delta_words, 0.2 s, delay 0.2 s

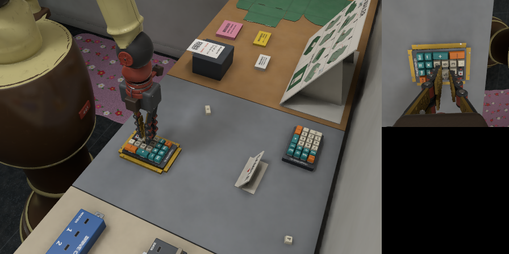R -123 716 628, -1 100 0, -90 0 43, 14. Base. Camera 779, 0 74 67, 100 0 0

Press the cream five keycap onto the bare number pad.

R down 5 tipaway 0 close 5 B500500500
